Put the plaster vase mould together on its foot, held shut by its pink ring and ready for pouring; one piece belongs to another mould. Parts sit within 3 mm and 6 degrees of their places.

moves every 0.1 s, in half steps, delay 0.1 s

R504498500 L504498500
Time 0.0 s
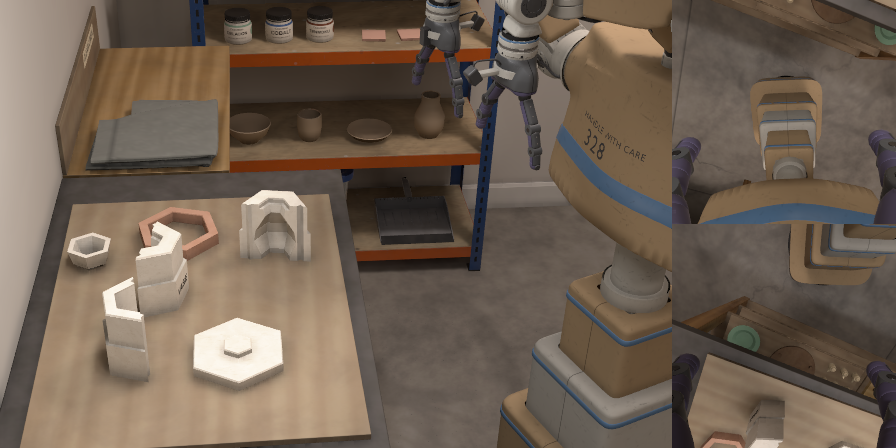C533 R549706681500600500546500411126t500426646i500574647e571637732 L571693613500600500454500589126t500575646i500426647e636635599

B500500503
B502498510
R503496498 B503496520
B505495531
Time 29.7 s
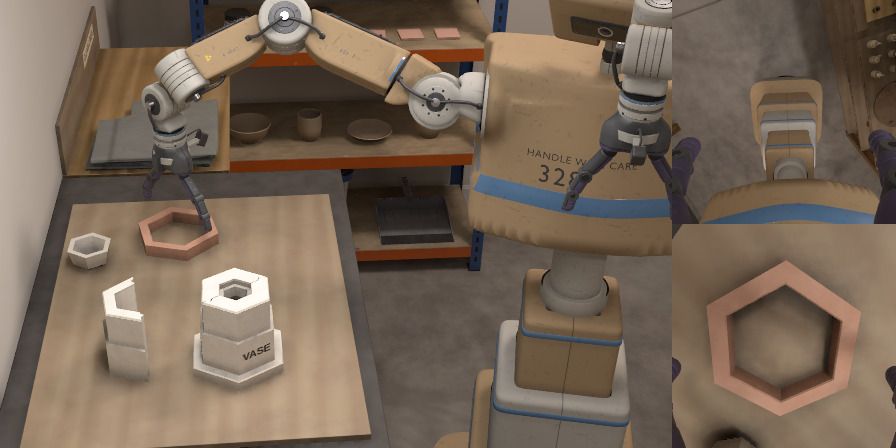C533 R428761665500600500575500434126t500415639i500585640e482670673 L606693564500600500401500516126t500575646i500426647e654635608

hold
R504506502
R502520503
R502532503498500501500
R502538503
R504534502
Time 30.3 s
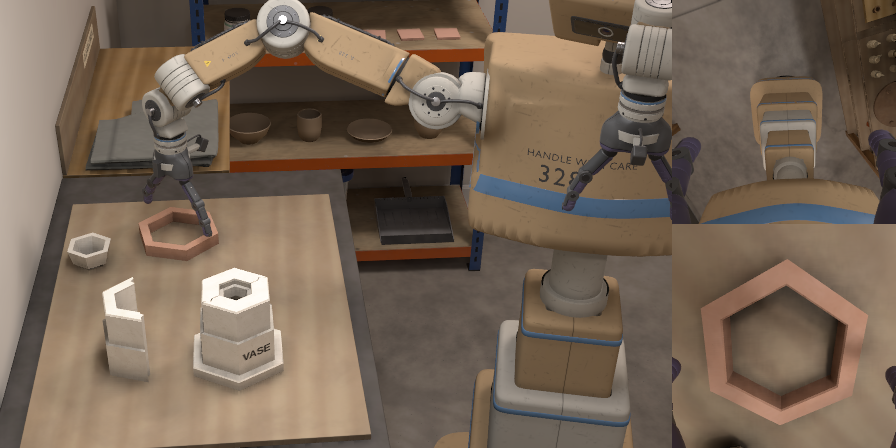C533 R428765665500600500575500434126t500415639i500585640e481672673 L606693564500600500401500516126t500575646i500426647e654635608

R504526502
R504514502
hold
hold
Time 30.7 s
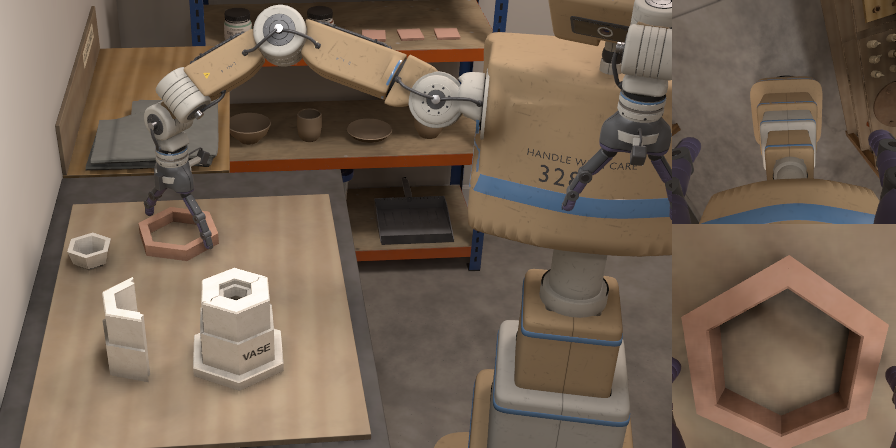C533 R428771666500600499575500434126t500415639i500585640e480676674 L606693564500600500401500516126t500575646i500426647e655635608

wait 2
Rt500503502i500495503
Rt500512507i500486507
hold
Rt500510504i500488504
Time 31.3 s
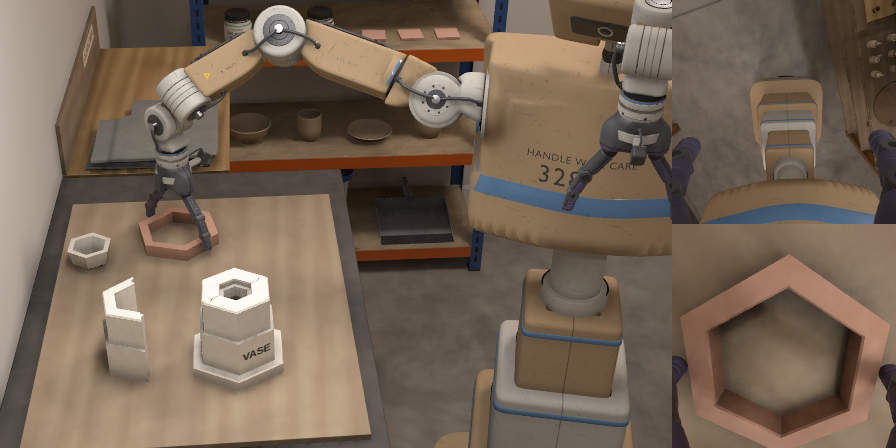C533 R428772666500600500575500434126t500421643i500578644e480676674 L606693564500600500401500516126t500575646i500426647e655635608

Rt500502500i500499500
Rt500506502i500485505
Rt500515505i500470508
Rt500520506i500462508
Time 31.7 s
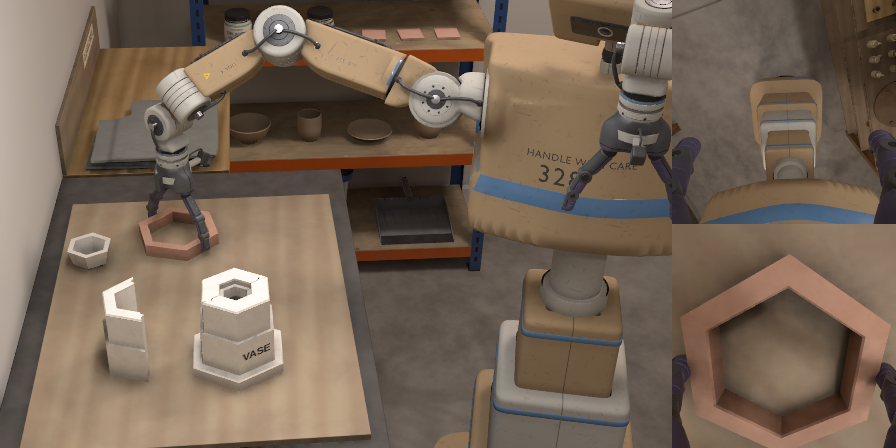C533 R428772666500600499575500434126t500423644i500576645e480676674 L606693564500600500401500516126t500575646i500426647e654635608

Rt500521506i500465507
Rt500530508i500458505
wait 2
R505480497
R507460489
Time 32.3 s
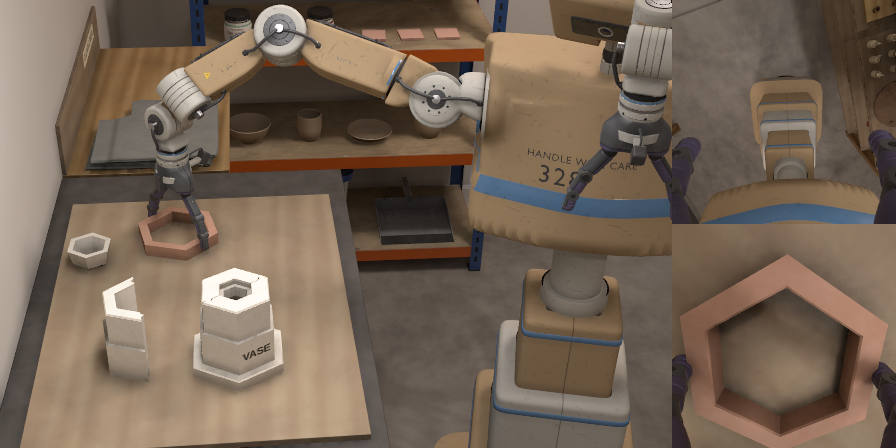C533 R428771666499600500575500434126t500423645i500573646e480676674 L606693564500600500401500516126t500575646i500426647e654635608

R514444465500502500500
R522434444500504500500
R526432425500506500500
R528434416499506498500
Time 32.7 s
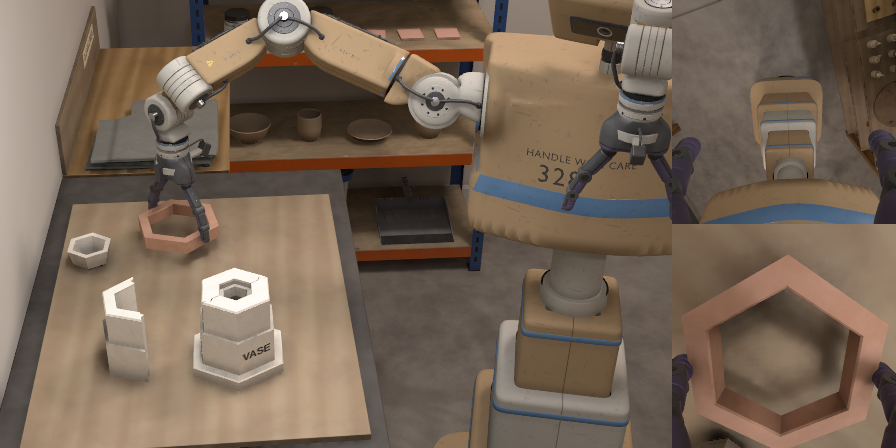C533 R430762659499600500574501433126t500424645i500574646e482669673 L606693564500600500401500516126t500575646i500426647e655635608

R529438414499506498500
R530438413497506499500
R530436413498508501500
R530436413499508498500
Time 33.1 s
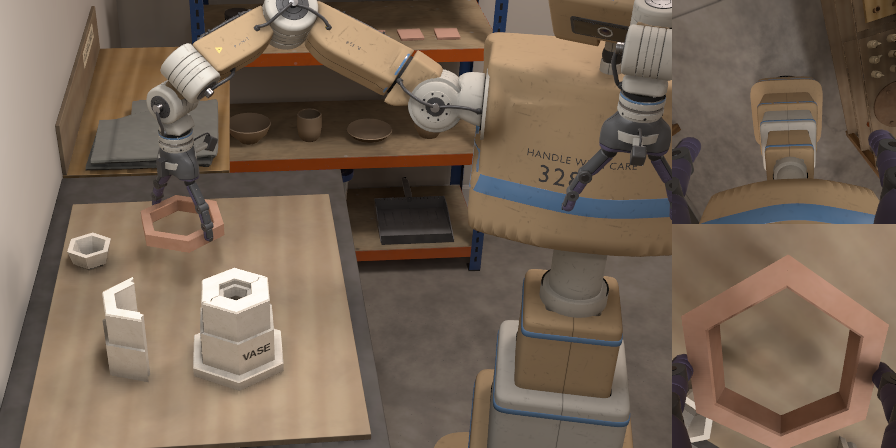C533 R435749641499600500571501430126t500424645i500574646e484663667 L606693564500600500401500516126t500575646i500426647e654635608

R530438413499506498500
R534442410497506499500
R540450409498506501500
R544462409497506499500
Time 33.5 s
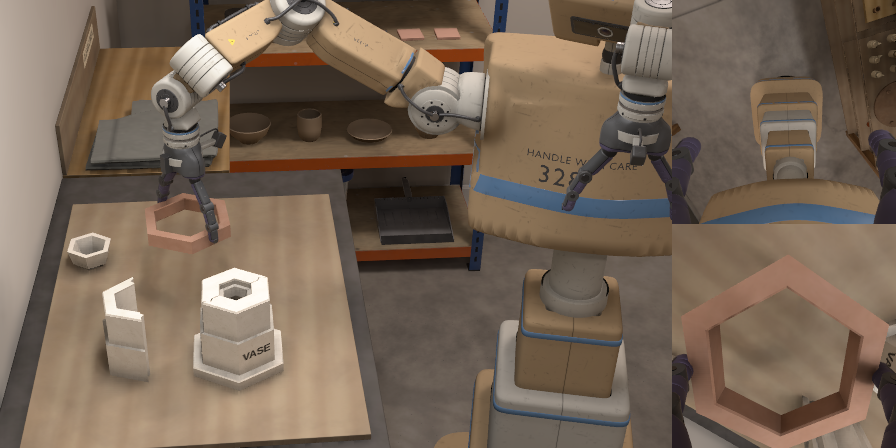C533 R442737622499600500567501426126t500424645i500574646e486657655 L606693564500600500401500516126t500575646i500426647e654635608

R551474404497506499500
R555484407497506499500
R559490409497506499500
R560494408497506499500
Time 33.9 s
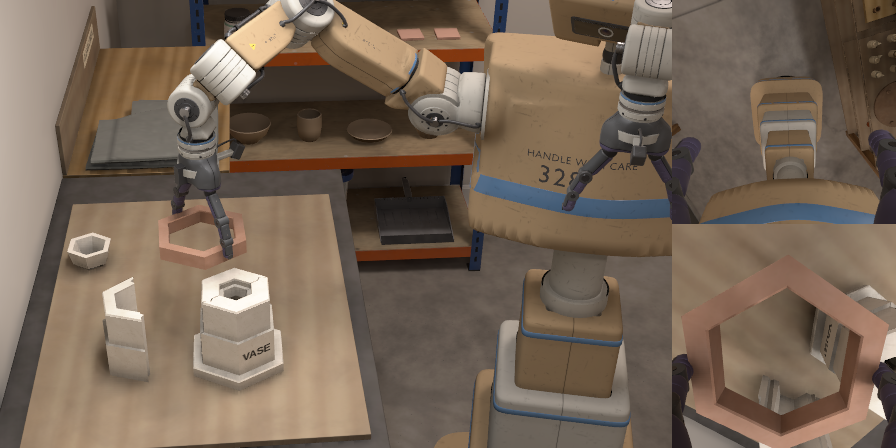C533 R451732602499600500564501423126t500424645i500574646e489653644 L606693564500600500401500516126t500575646i500426647e655635608

R556496416497506499500
R549494424
R538494443500504500500
R529494460
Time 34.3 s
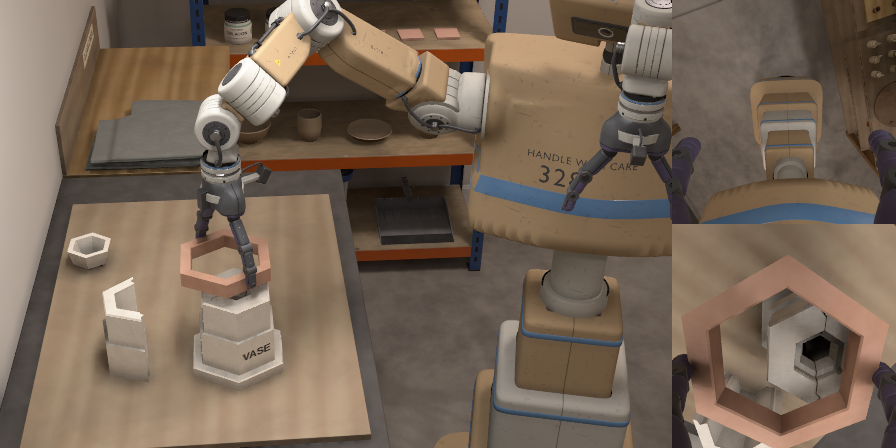C533 R462732584499600500561500421126t500424645i500574646e493653632 L606693564500600500401500516126t500575646i500426647e654635608

R516496480497502499500
hold
R502496503
hold
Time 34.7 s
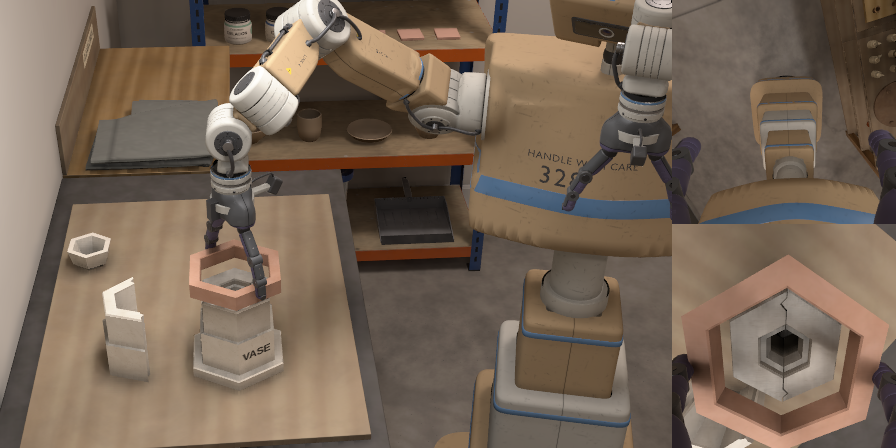C533 R466732578500600499560500420126t500424645i500574646e495653628 L606693564500600500401500516126t500575646i500426647e654635608

hold
hold
hold
R503494505
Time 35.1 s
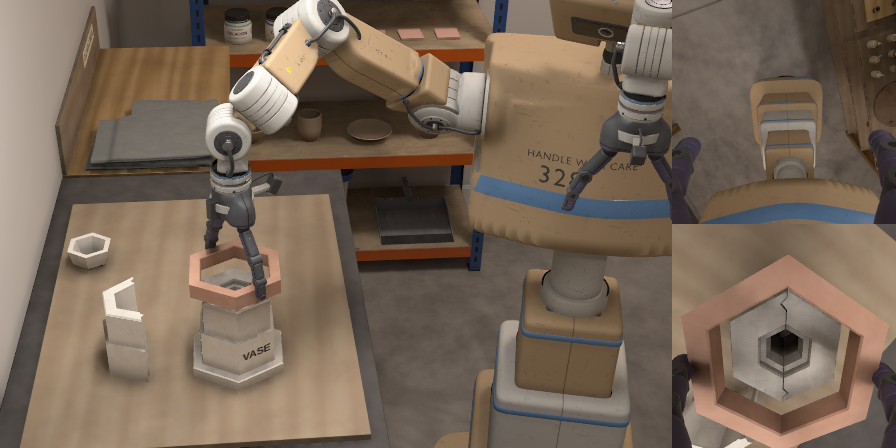C533 R466732578500600499560499420126t500424645i500574646e495653628 L606693564500600500401500516126t500575646i500426647e655635608

hold
hold
hold
R503508501503500501500
R503520498504500502500
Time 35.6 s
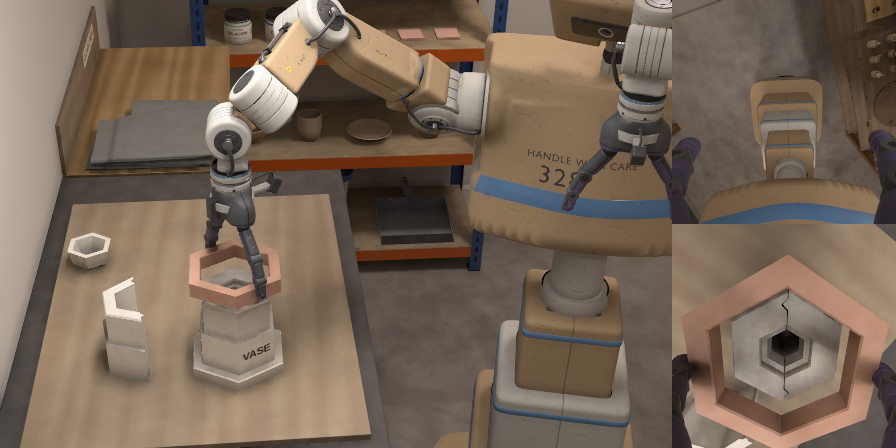C533 R466732579500600499560499420126t500424645i500574646e495653628 L606693564500600500401500516126t500575646i500426647e654635608

R503528498
R503528501
R504536502500500500500
R505546504
